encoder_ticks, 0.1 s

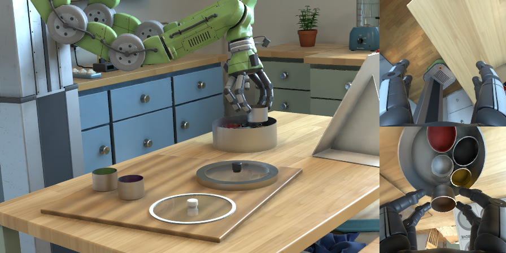R joints -33 29 21 63 118 131 99, 585 58 114, 24 -13 -96, 47 88 0, 60, tips 18 -38 139, 18 38 139, -18 34 148, -18 -32 148. L joints 25 -24 81 57 118 151 -134, 431 361 127, -1 0 -100, 69 -73 0, 126, tips 18 74 147, 18 -74 147, -18 -74 147, -18 74 147. Torso joints 779. Base. Camera 1224 -1503 446, -46 86 -22, 89 46 -5
1672,2373,2283,2765,3389,3539,3176,60,18,-38,139,18,38,139,-18,34,148,-18,-32,148,2330,1772,2972,2693,3385,3762,526,126,18,74,147,18,-74,147,-18,-74,147,-18,74,147,779,0,0,2048

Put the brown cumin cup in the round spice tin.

1673,2372,2283,2766,3390,3538,3176,60,18,-38,139,18,38,139,-18,25,147,-18,-23,146,2330,1773,2971,2693,3385,3762,526,126,18,74,147,18,-74,147,-18,-74,147,-18,74,147,779,0,0,2048
